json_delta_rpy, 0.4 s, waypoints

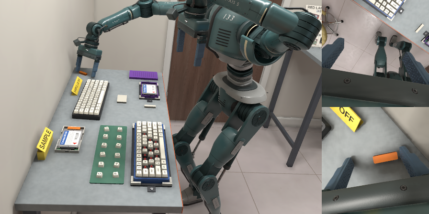R 605 -332 19, 27 20 -94, 62 -78 1, 86. L 398 267 326, 0 0 -100, 0 -100 0, 110. Base. Camera 867 1066 667, -38 -77 -50, -92 39 9

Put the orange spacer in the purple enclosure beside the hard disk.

{"right": {"position": {"x": 0.1, "y": -0.1, "z": 0.1}, "grip": 0.43}, "left": {"position": {"x": 0.0, "y": 0.1, "z": 0.1}}}
